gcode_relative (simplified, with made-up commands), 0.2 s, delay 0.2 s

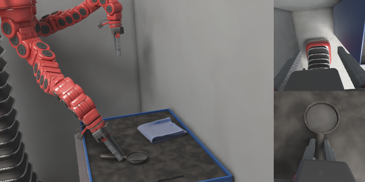R 463 -731 15, 49 -20 -85, -39 -92 0, 17. L 590 -65 285, 0 0 -100, 0 -100 0, 80. Camera 314 -1892 638, 19 93 -30, 97 -22 -7

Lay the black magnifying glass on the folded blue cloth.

T1 G91 G1 X3.6 Y2.6 Z19.7 A0.0 B0.0 C0.0 S0.0
T2 G91 G1 X0.2 Y-0.9 Z-0.1
